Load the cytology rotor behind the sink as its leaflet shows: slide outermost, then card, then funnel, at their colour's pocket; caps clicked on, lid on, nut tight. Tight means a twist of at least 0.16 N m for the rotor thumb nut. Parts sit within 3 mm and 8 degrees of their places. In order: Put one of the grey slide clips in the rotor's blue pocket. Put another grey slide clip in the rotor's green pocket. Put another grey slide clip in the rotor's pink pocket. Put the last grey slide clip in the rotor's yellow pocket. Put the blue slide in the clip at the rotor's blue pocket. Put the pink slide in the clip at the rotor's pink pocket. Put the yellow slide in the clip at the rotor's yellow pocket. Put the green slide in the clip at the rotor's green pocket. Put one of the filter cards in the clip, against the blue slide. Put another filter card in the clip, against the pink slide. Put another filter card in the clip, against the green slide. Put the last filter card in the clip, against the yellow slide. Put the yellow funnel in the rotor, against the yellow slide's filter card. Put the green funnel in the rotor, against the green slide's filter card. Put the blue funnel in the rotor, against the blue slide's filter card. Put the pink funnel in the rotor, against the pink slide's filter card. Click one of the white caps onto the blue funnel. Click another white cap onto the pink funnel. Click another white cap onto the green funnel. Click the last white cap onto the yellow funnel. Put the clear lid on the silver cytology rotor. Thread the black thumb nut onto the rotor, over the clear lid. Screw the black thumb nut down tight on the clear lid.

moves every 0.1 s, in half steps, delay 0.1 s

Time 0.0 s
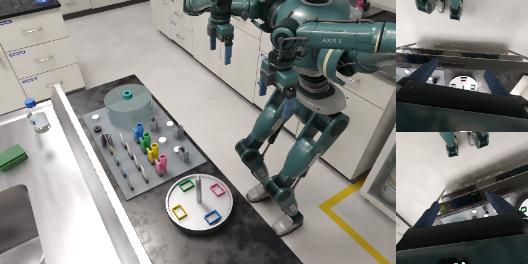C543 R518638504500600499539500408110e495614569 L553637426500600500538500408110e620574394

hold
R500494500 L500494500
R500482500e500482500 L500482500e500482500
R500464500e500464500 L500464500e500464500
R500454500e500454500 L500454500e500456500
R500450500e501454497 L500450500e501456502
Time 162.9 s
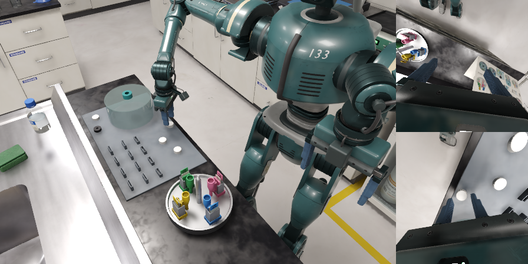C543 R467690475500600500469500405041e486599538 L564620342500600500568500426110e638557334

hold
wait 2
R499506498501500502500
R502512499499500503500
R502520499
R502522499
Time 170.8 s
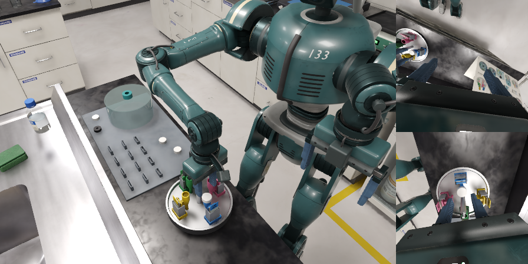C543 R500663376499600500425499434041e465607444 L564620342500600500568500426110e638558334

R461476599500506500500
R456506618502508499500
R454536624502510499500
R454556624502508499500
R452568623502508499500
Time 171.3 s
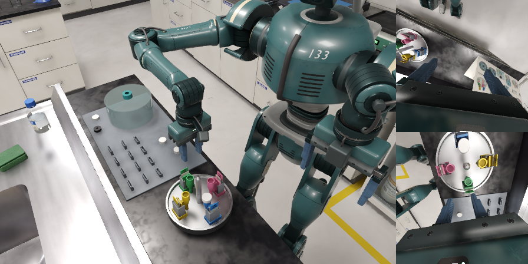C543 R489663406499600499420499440041e457608478 L564620342500600500568500426110e638558334

R447570619502510499500
R449570611502508499500
R459570599500506500500
R478566572500506500500
R497560543
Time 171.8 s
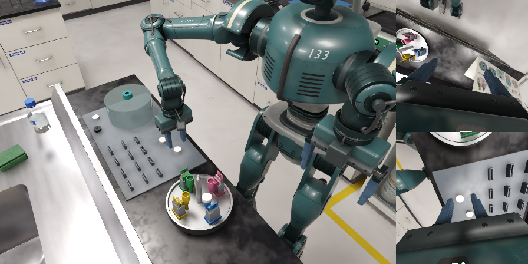C543 R476682436500600500416500446041e464611509 L564620342500600500568500426110e638558334

R504544519e504504511
R501526506e499500498
hold
R500502500
hold
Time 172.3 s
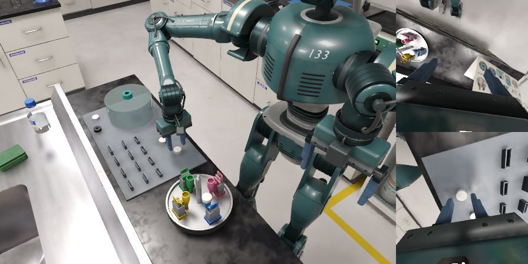C543 R476691440500600500415500447041e465612510 L564620342500600500568500426110e638558334

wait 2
R503506496
R504512495
R502518499
R500522500
R500520500
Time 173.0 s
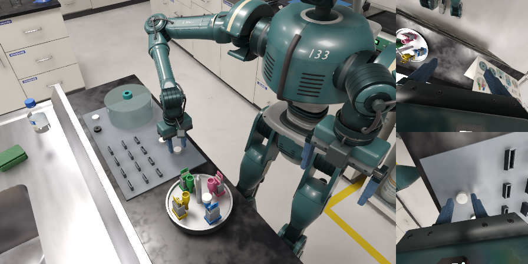C543 R477694439500600500415500447041e465614509 L564620342500600500568500426110e638558334

R500512500
R500506500
hold
hold
R499498498498500501460
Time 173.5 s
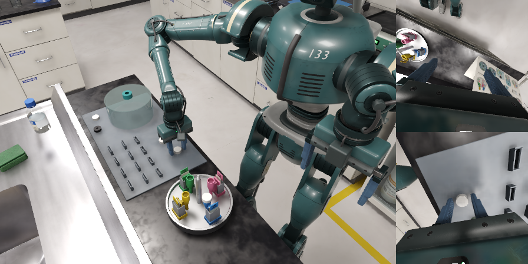C543 R477696439500600500415500447041e464614508 L564620342500600500568500426110e638558334

hold
R500500500
hold
hold
hold
R497484495502496499500
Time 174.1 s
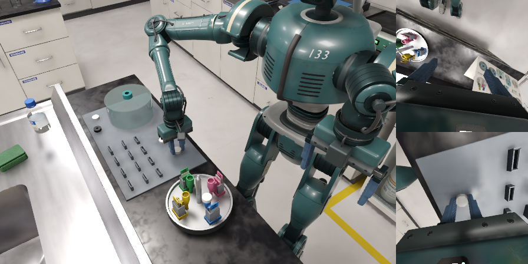C543 R477696439499600499415499447027e465614508 L564620342500600500568500426110e638558334

R497466486500488500500
R499444462500470500500
R509426438500452500500
R535418423501436502500
R560420419501424502500e472482401
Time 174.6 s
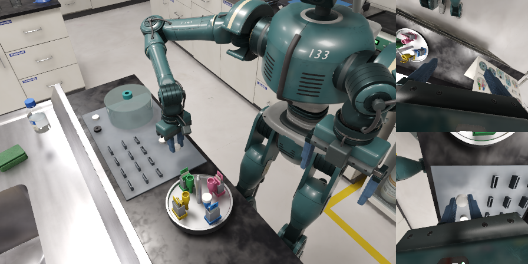C543 R480680427499600500439499421027e460611498 L564620342500600500568500426110e638558334

R569438414500418500500e478484386
R564458409500418500500e488488379
R558480403500418500500e499494375
R555494401500418500500
R551500410500426500500
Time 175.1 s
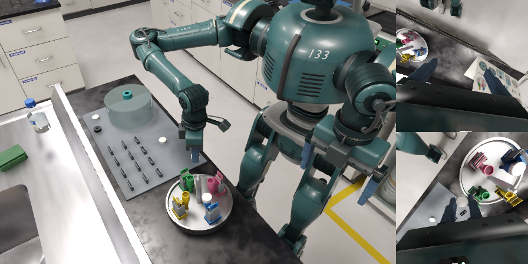C543 R497669401499600500514500401027e459608464 L564620342500600500568500426110e638557334

R541504425500438500500
R526510449497456499500
R516514471497476499500
R507514487500490500500
R501512497
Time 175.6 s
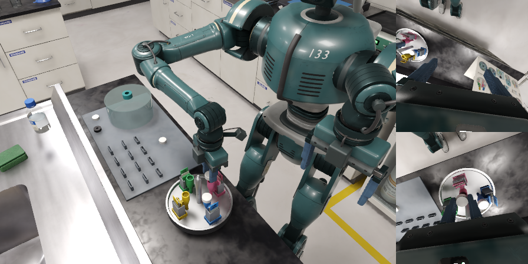C543 R504672388498600500548501412027e463610450 L564620342500600500567500426110e638557334

hold
hold
R500500500
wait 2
R502502499
R504502500497500499500
R506504499
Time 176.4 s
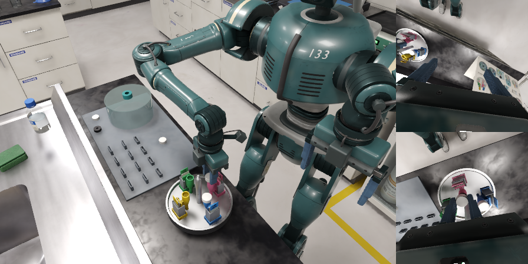C543 R504673388499600500548500412027e463611450 L564620342500600500568500426110e638558334

R502508499
R500510500
R500508500
R500508500
R500508500
